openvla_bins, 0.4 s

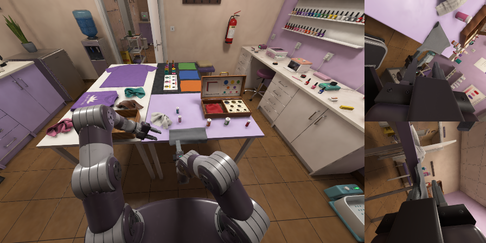R -31 153 845, -17 -82 55, 3 -56 -83, 34. L -160 87 774, 73 34 59, 53 -83 -17, 41. Base. Camera 1506, 0 -71 -71

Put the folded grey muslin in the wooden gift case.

128 123 131 129 128 128 68 128 128 128 128 128 128 111 128 128 128
